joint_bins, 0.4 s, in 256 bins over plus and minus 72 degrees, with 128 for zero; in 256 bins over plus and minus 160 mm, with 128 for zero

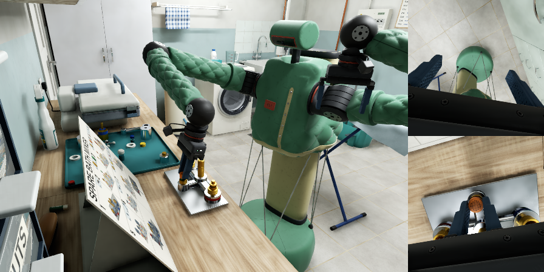R joints 110 20 -108 100 -89 78 -83, 780 61 932, 26 -8 -96, -29 -96 0, 23. L joints 131 78 -90 136 -54 110 -85, 416 361 1157, -1 0 -100, 50 -86 0, 110. Torso joints 528. Base. Camera 1226 622 1384, -63 -66 -41, -73 68 2

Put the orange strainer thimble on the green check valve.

128 128 128 128 128 128 128 0 128 128 128 128 128 128 128 255 128 128 128 128
